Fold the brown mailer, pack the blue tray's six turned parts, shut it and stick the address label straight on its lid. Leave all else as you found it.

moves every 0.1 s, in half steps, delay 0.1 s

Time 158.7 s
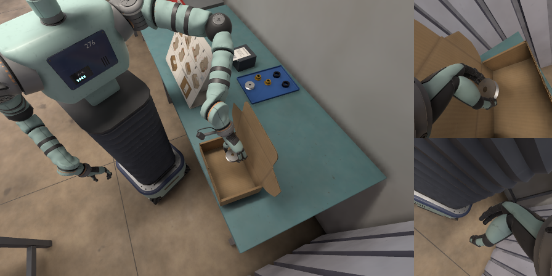C560 R359744333483596476587526542039t513513605i518565606m504565606e307653374 L521670329500600500422500563042t513489605i518433605m503434605e508598414

L511544485
L513570487
L506588494
L500584500e483552481
L500568502e483542483
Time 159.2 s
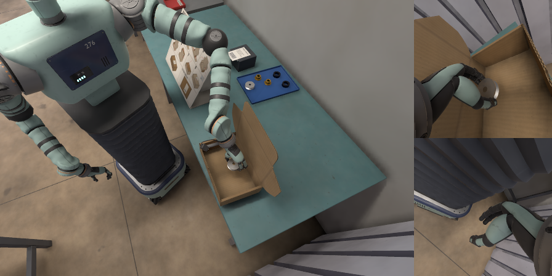C560 R359744333483596476587526542039t513513605i518565606m504565606e307653374 L523689327499600500422499563042t513489605i518433605m503434605e504611408

L498548502e485532489
L498526502
L498512502
hold
hold
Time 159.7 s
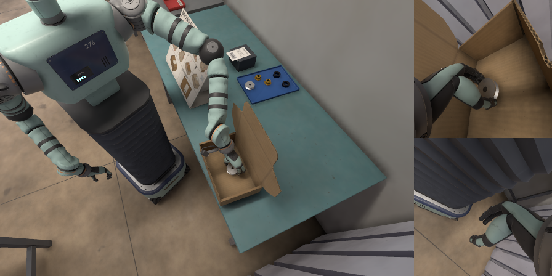C560 R359744333483596476587526542039t513513605i518565606m504565606e307653374 L523697327500600500422500563042t513489605i518433605m503434605e502616406

hold
hold
hold
L500498504
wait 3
L498494502t501490499i499506499m500504499
L498490502t501500500i500501500m500501500
L500482500t500501500i500499500m500499500
